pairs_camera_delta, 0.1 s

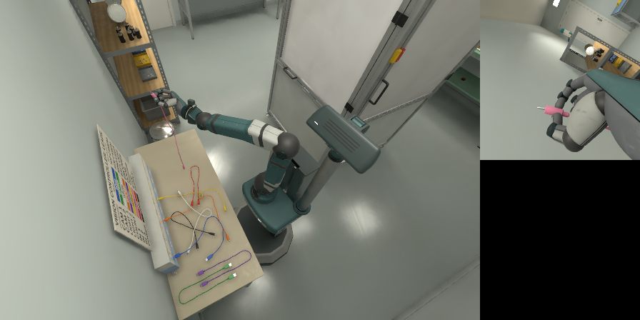R -362 -261 915, -95 -1 -32, -20 -77 61, 2, tips 18 34 107, 22 56 109, 7 45 63. Base. Camera 1283, 1 -54 -84

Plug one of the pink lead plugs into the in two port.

position x=-1 y=-14 z=-20 rotation rx=-1.9 ry=-3.2 rz=+1.4 grip=-2 thumb thumb_x=+1 thumb_y=+9 thumb_z=-5 index index_x=-1 index_y=-10 index_z=-6 middle middle_x=+0 middle_y=+0 middle_z=+0 | base forward=+0 left=+0 turn_left=+0.0
